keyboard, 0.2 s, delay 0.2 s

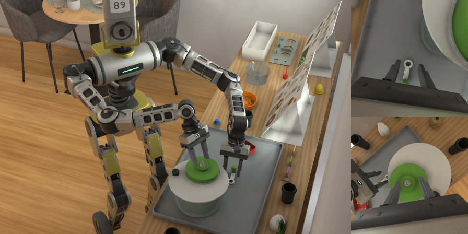R 83 1260 1360, 26 92 -28, -73 0 -68, 48. L 214 1395 1426, -11 94 -34, -95 0 32, 46. Base. Camera 1461, -1 61 79, 100 1 0

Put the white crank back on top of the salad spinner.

R> a34 r3 s41 e2 x48
